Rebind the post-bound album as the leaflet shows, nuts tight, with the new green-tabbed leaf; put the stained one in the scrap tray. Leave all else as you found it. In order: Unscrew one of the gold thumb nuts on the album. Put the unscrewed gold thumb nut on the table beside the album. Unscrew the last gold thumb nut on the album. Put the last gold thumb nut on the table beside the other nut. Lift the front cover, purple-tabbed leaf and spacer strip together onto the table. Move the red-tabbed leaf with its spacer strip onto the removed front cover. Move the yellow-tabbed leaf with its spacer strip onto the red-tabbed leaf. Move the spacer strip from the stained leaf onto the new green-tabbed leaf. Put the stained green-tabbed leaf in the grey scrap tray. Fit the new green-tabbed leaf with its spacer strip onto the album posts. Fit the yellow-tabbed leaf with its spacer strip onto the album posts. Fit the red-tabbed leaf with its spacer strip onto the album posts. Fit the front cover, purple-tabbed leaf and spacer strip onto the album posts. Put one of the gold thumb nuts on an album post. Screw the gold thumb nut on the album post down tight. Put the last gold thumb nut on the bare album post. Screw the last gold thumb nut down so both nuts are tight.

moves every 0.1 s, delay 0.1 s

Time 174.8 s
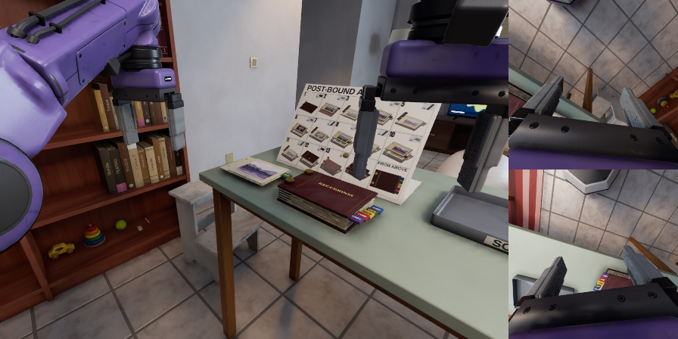C523 R540529312500600500405500531094e555516241 L451536363500600500405500531094e441521291 E518523

hold
R500499500 L500499500
R500495500e500495500 L500495500e500495500
R500490500e500490500 L500490500e500490500
R500483500e500483500 L500483500e500482500
R500477499e500477500 L500477500e500477500
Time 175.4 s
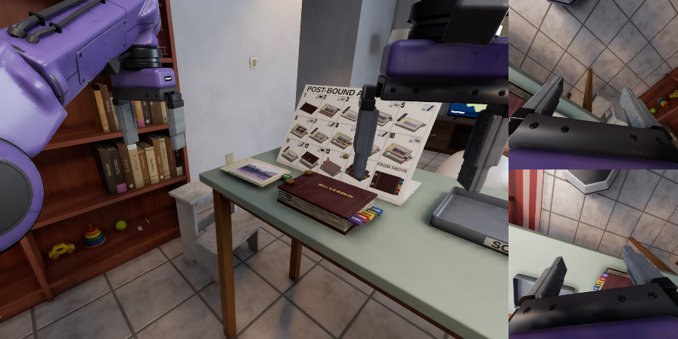C524 R540529312500600500405500531094e555516241 L451535363500600500405500531094e441522291 E518524

R500470500e500474501 L500471500e500474502
R500465500e499472504 L500465500e501474505
R500464500e499471504 L500464500e501473505
R500465500e499471503 L500465500e501472504
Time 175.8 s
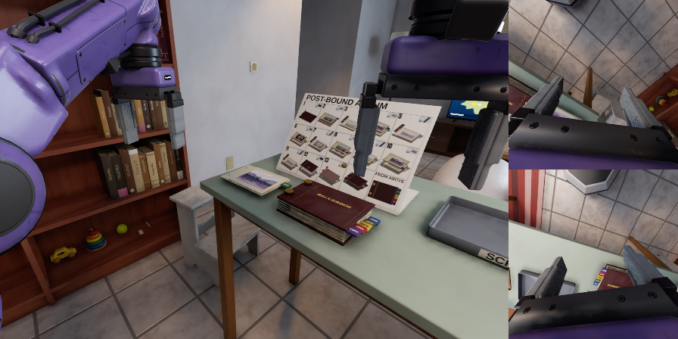C523 R540528312500600500405500531094e555517242 L451535363500600500405500531094e441523291 E518523

R500467500e499470502 L500467500e501471502
R500469500e500470501 L500468500e500470501
R500469500e500470501 L500468500e500470501
R500470500e500469500 L500470500e500469500
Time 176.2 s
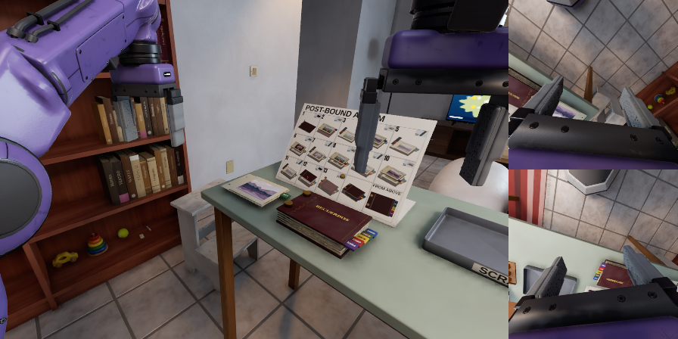C523 R540527312500600500405500531094e555517242 L451534363500600500405500531094e441524292 E518523

R500469500e500470500 L500470500e500469500
R500470500e500469499 L500471500e500469499
R500470500e500470500 L500469500e500470500
R500471500e500470499 L500470500e500469499
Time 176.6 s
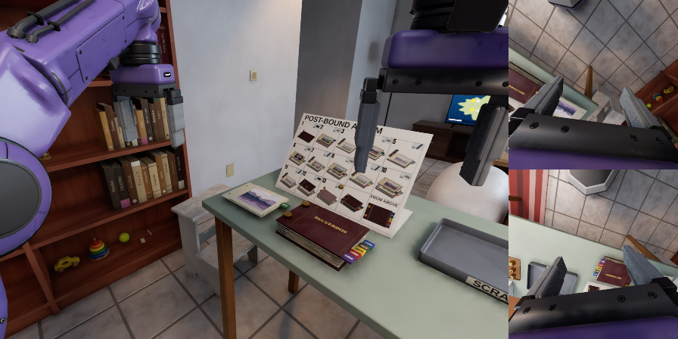C523 R540527312500600500405500531094e555517242 L451534363500600500405500531094e441524292 E518523

R500470500e500470500 L500469500e500470500
R500470500e500469499 L500471500e500469499
R500470500e500469499 L500470500e500469499
R500470500e500469499 L500470500e500469499
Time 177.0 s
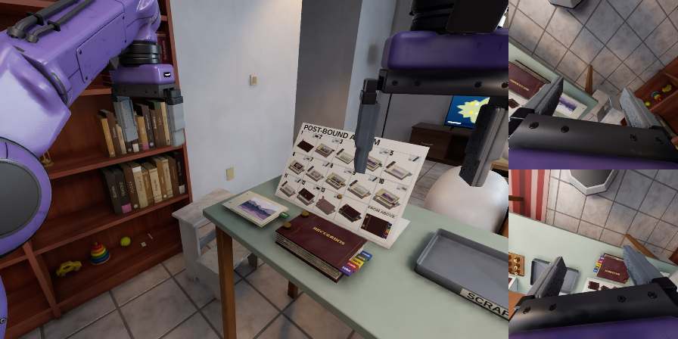C523 R540527312500600500405500531094e555517242 L451534363500600500405500531094e441524292 E518523

R500468500e500470500 L501468500e500470501
R500469500e500469500 L501469500e500469500
R500469500e500469500 L500469500e500469500
R500469500e500469500 L500469500e500469500
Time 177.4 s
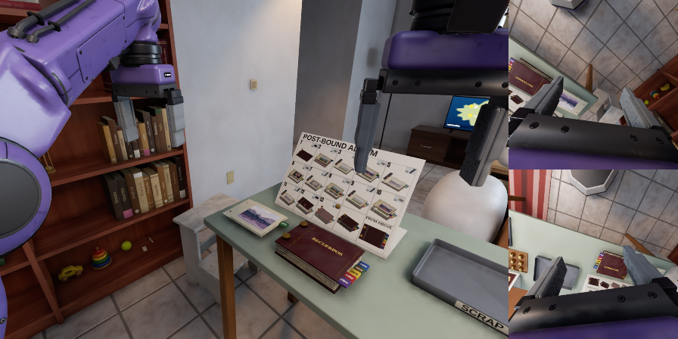C523 R540527312500600500405500531094e555517242 L451534363500600500405500531094e441524292 E518523

R500468500e500469500 L500468500e500469500
R500468499e500469500 L500468500e500469500
R500471500e501469498 L500470500e499468498
R500475500e501467495 L500475500e499466495
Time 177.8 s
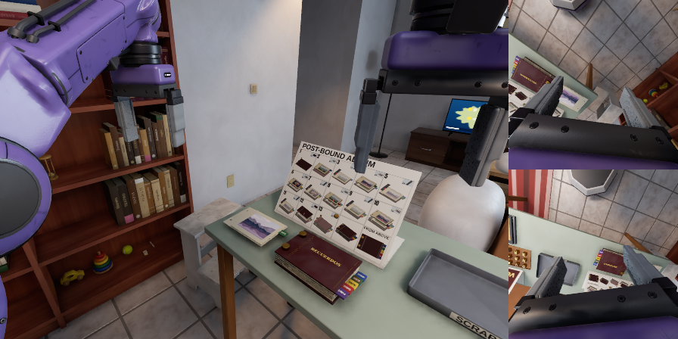C523 R540527312500600500405500531094e555517242 L451534363500600500405500531094e441524292 E518523

R500481500e501473495 L500481499e499471494
R500487500e501481496 L500487499e499480495
hold
L500497500
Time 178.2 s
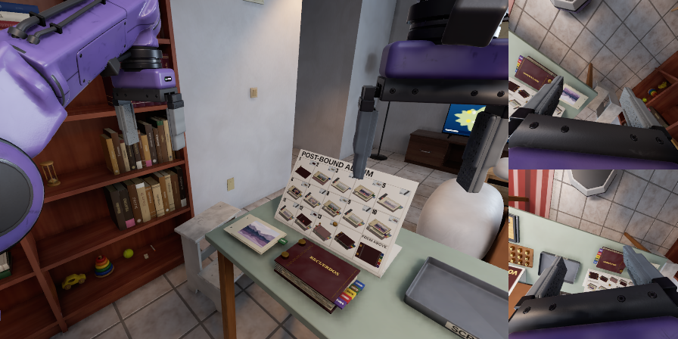C523 R540529312500600500405500531094e555516241 L451536363500600500405500531094e441522291 E518523

hold
hold
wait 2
B500500503
B500500512
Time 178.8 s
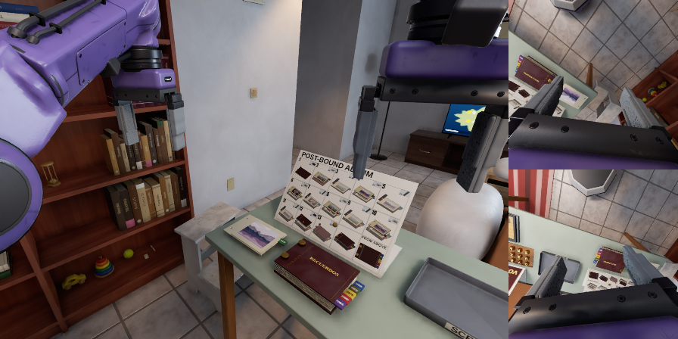C523 R540529312500600500405500531094e555516241 L451536363500600500405500531094e441521291 E518523

B500500526
L498500500 B500500540
B500500552
L496500499 B500500563
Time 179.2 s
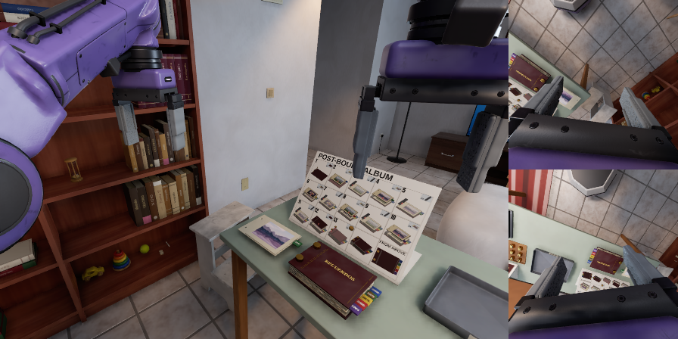C523 R540529312500600500405500531094e555516240 L451536363500600500405500531094e442521292 E518523

B500500572
R499500500 B500500578
L499499499 B500500581
B500500582
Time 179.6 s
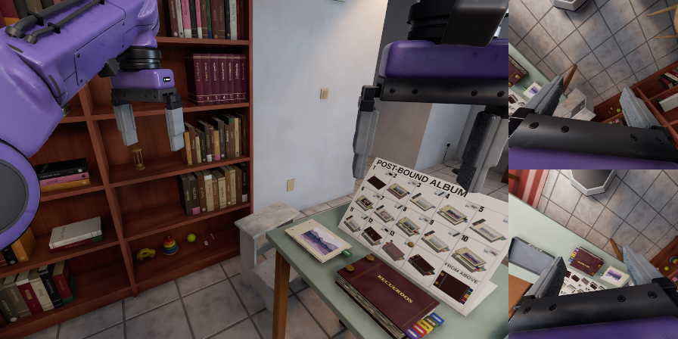C523 R540529312500600500405500531094e556516239 L450536363500600500405500531094e443521292 E518523

B500500580
B500500576
R500499499 B500500569
B500500561
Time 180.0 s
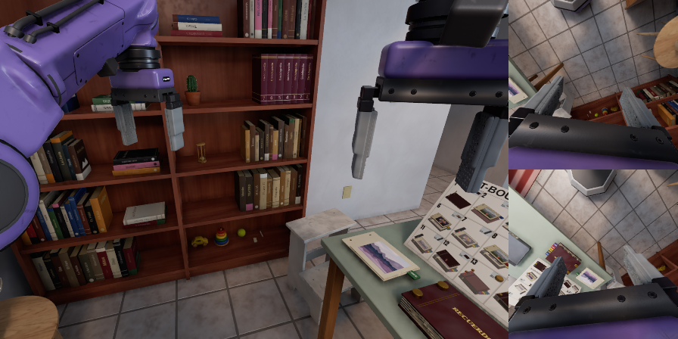C524 R539529312500600500405500531094e556516240 L450536363500600500405500531094e443521292 E518523

R501499499 B500500550
L502500500 B500500537
B500500523
L503500500 B501500509
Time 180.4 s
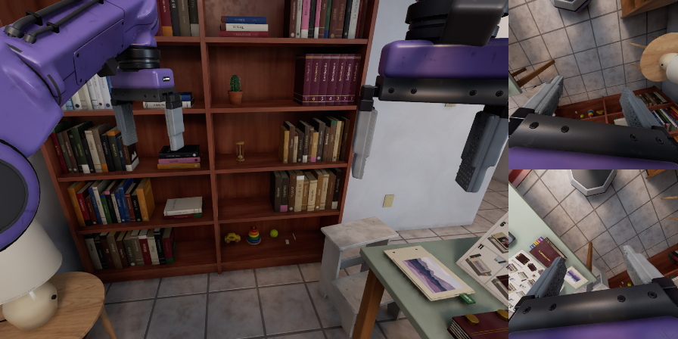C523 R539529312500600500405500531094e556516241 L450536363500600500405500531094e442521291 E518523

R503500499 L503499500 B506500501
B516500499
L502500502 B529500500
B540500500
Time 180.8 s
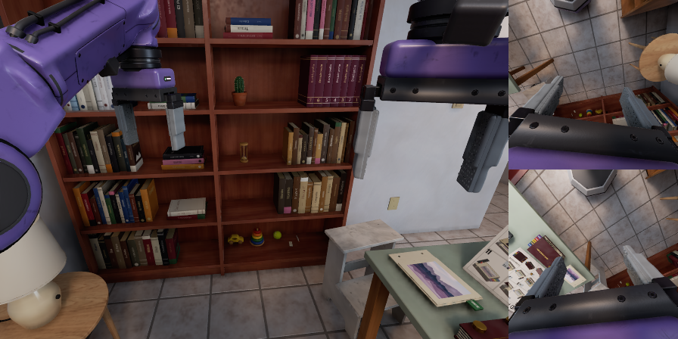C523 R540528312500600501405500531094e555516241 L451535363500600501405500531094e441522291 E518523

B550500499
B558500499
B565500500
B569500500
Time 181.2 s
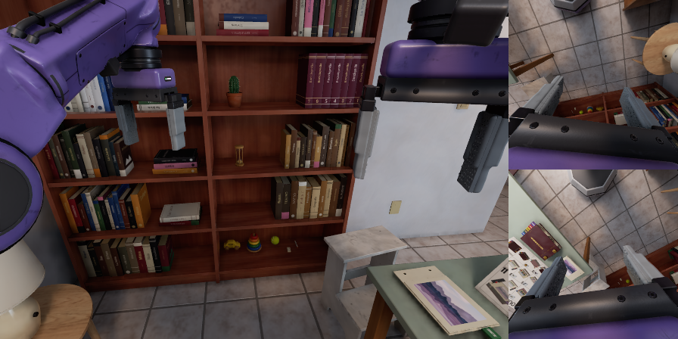C523 R540529312500600500405500531094e554516238 L451535363500600500405500531094e440522288 E518523

B572500500
B572500500
B571500500
B567500500
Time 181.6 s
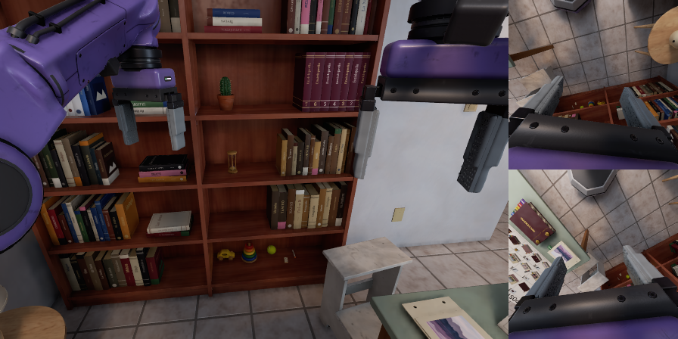C524 R540529312500600500405500531094e554516237 L451536363500600500405500531094e440521287 E518523

B562500500
B554500500
B545500500
B535500500
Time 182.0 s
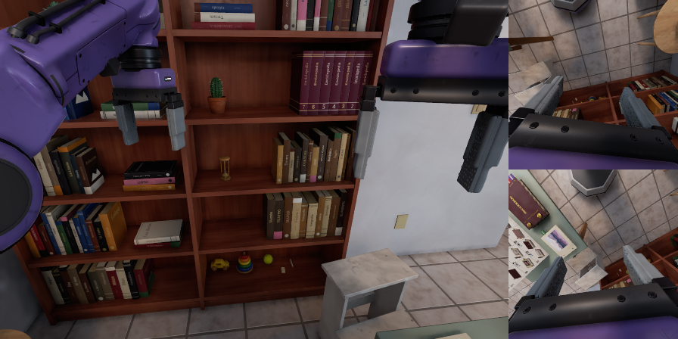C524 R540529312500600500405500531094e554516238 L451536363500600500405500531094e440521288 E518523

B523500500
B511500500
B503500497
B500500490
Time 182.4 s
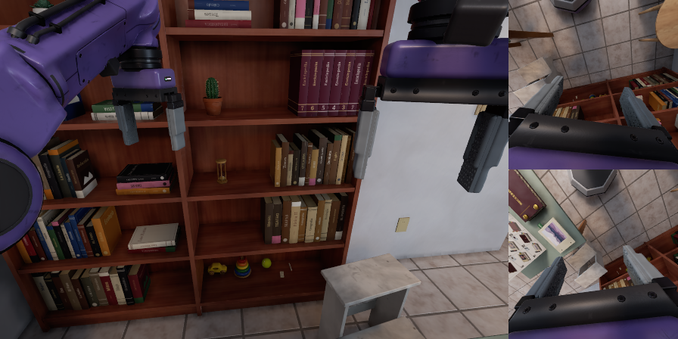C524 R540529312500600500405500531094e555516240 L451536363500600500405500531094e441521290 E518523

B499500481
B499500471
L503501502 B500500463
R502500500 B500500454
